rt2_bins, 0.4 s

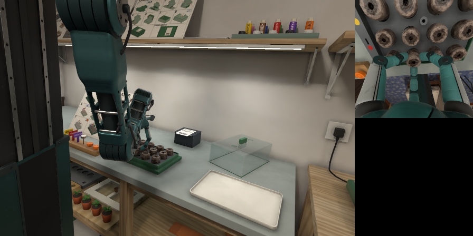R 37 428 69, 0 0 -100, 50 -87 0, 29, tips 0 -23 152, 19 11 152, -20 12 152. Base. Camera 289 -395 421, -9 97 -24, 99 12 7

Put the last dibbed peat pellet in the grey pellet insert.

0 127 127 117 128 128 128 214 128 122 130 135 132 131 120 132 131 128 128 128
